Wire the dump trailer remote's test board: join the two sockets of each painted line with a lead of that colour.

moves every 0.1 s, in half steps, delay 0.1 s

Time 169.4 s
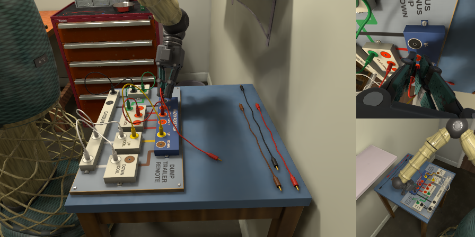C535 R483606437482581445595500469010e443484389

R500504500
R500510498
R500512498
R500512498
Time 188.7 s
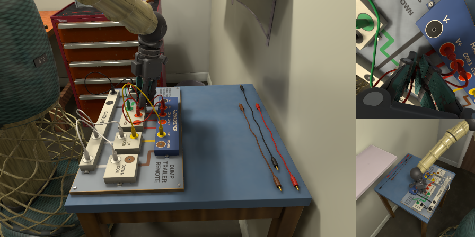C535 R466610434483598488558500418010e430489351

R498518500502500499500
hold
hold
R498518500502500499500
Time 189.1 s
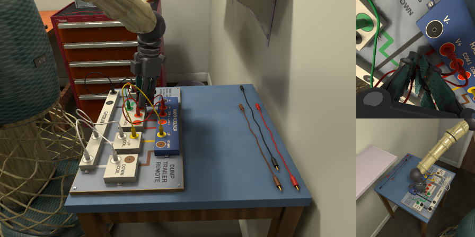C535 R466610434484598487558499418010e430489351

hold
hold
R500502498
R498502500502500499510
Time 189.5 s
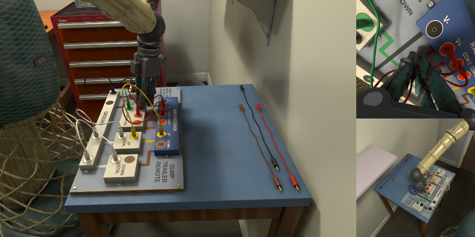C535 R466610434484598487558499418010e430489350

hold
hold
hold
R502496500
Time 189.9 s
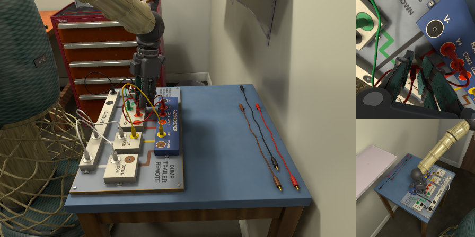C535 R466610434485598488558499418020e429489350

R504476501502502499500
R508452502503504495500
R511422497507514487500
R517402490514524477500
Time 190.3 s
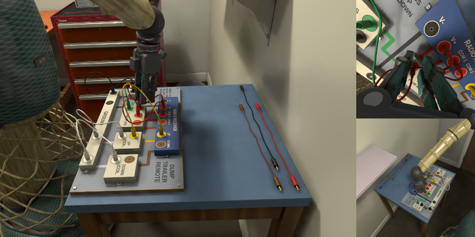C535 R467603434487599491556499417020e423484347

R527400474518532467500
R537414460520540462500
R550440447516544459500
R561462437512546460516
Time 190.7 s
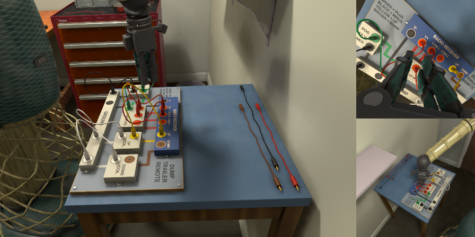C535 R474583428512599504532500405020e403476334

R569482429508546461500
R572498425503544464500e471484493
R574510428500544467500
R576518428498544468500
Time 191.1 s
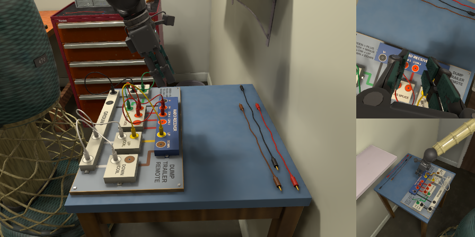C535 R489580412540592500498501400036e396472332

R576522428493544469500
R576526428493546471500
R577530431490548473500e558518533
R579534429486548474500
